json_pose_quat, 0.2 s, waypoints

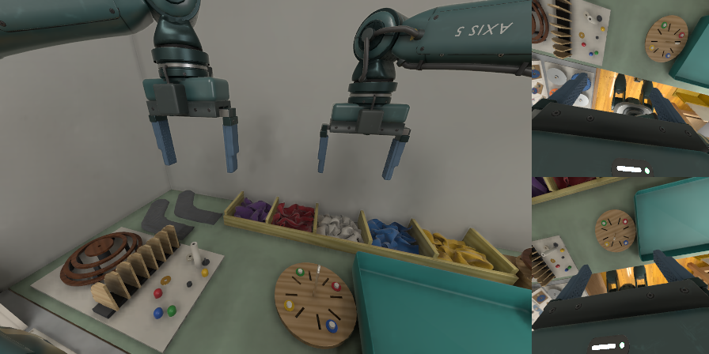R 478 -51 1223, 0 0 -100, 0 -100 0, 110. L 360 211 1256, 0 0 -100, 0 -100 0, 110. Base. Head 16 25. Camera 119 26 1357, 87 25 -42, 27 -96 0
{"right": {"position": [0.478, -0.051, 1.223], "rotation": [0.000, -1.000, 0.001, 0.001], "gripper": 0.110}, "left": {"position": [0.360, 0.211, 1.256], "rotation": [0.001, 1.000, 0.000, -0.001], "gripper": 0.110}, "base": [0.000, 0.000, 0.000], "head": [0.277, 0.435]}

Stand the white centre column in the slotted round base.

{"right": {"position": [0.478, -0.052, 1.223], "rotation": [0.000, -1.000, 0.001, 0.000]}, "left": {"position": [0.359, 0.211, 1.256], "rotation": [0.000, 1.000, 0.000, 0.000]}, "base": [0.022, 0.014, -0.015]}
